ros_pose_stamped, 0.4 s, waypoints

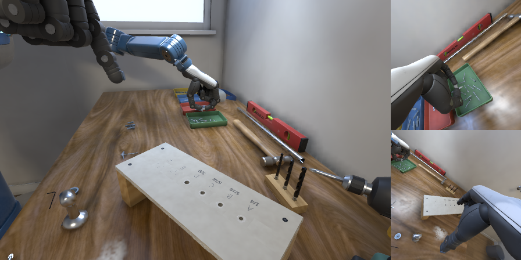R 520 -512 315, 0 0 -100, 100 0 0, 97, tips 21 -16 175, 22 143 178, 9 62 106, -14 57 94, -30 55 85. L 853 -6 49, -2 0 -100, -100 2 2, 3, tips 24 -48 155, 26 -81 157, 9 -63 91, -14 -60 82, -31 -58 74. Camera 640 -797 361, 20 87 -45, 98 -22 1
right_pose: {position: {x: 0.5199, y: -0.5122, z: 0.3153}, orientation: {x: -0.707, y: -0.707, z: 0.001, w: 0.001}}
right_gripper: {position: 0.0969}
right_thumb: {thumb_x: 0.0214, thumb_y: -0.0157, thumb_z: 0.1752}
right_index: {index_x: 0.0219, index_y: 0.1432, index_z: 0.1779}
right_middle: {middle_x: 0.0085, middle_y: 0.0617, middle_z: 0.1056}
right_ring: {ring_x: -0.0142, ring_y: 0.0574, ring_z: 0.0942}
right_little: {little_x: -0.0304, little_y: 0.0552, little_z: 0.0846}
left_pose: {position: {x: 0.8532, y: -0.0060, z: 0.0494}, orientation: {x: 0.702, y: -0.712, z: -0.007, w: 0.009}}
left_gripper: {position: 0.0032}
left_thumb: {thumb_x: 0.0244, thumb_y: -0.0476, thumb_z: 0.1550}
left_index: {index_x: 0.0262, index_y: -0.0811, index_z: 0.1570}
left_middle: {middle_x: 0.0090, middle_y: -0.0631, middle_z: 0.0911}
left_ring: {ring_x: -0.0140, ring_y: -0.0597, ring_z: 0.0816}
left_little: {little_x: -0.0306, little_y: -0.0583, little_z: 0.0739}

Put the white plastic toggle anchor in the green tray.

right_pose: {position: {x: 0.5193, y: -0.5124, z: 0.3154}, orientation: {x: -0.707, y: -0.707, z: 0.001, w: 0.001}}
right_gripper: {position: 0.0971}
right_thumb: {thumb_x: 0.0212, thumb_y: -0.0155, thumb_z: 0.1753}
right_index: {index_x: 0.0218, index_y: 0.1484, index_z: 0.1759}
right_middle: {middle_x: 0.0085, middle_y: 0.0612, middle_z: 0.1063}
right_ring: {ring_x: -0.0142, ring_y: 0.0575, ring_z: 0.0942}
right_little: {little_x: -0.0300, little_y: 0.0553, little_z: 0.0850}
left_pose: {position: {x: 0.8758, y: -0.0018, z: 0.0215}, orientation: {x: 0.707, y: -0.707, z: -0.001, w: 0.000}}
left_gripper: {position: 0.0000}
left_thumb: {thumb_x: 0.0250, thumb_y: -0.0516, thumb_z: 0.1535}
left_index: {index_x: 0.0267, index_y: -0.0776, index_z: 0.1554}
left_middle: {middle_x: 0.0090, middle_y: -0.0626, middle_z: 0.0913}
left_ring: {ring_x: -0.0144, ring_y: -0.0596, ring_z: 0.0822}
left_little: {little_x: -0.0301, little_y: -0.0583, little_z: 0.0739}
